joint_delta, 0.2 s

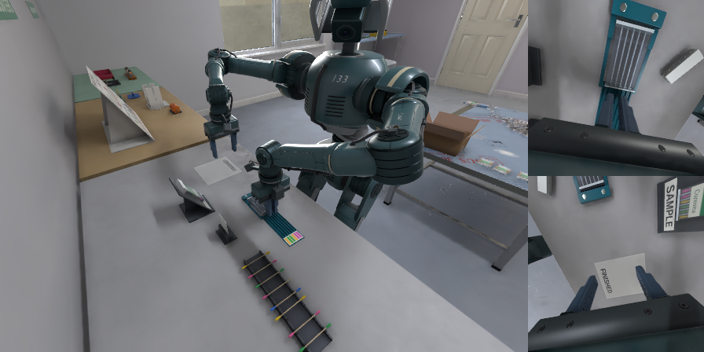R joints 105 42 -106 110 -83 85 -24, 424 -173 133, 0 -7 -100, 100 2 0, 68. L joints 92 31 -109 108 -94 72 -12, 407 95 30, 0 -1 -100, -100 -1 0, 11. Torso joints 442. Base. Camera 718 545 558, -44 -68 -58, -83 56 -4

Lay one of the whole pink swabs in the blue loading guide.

R426516532511500368496500 L512536505504512510528497 T503 B500500500
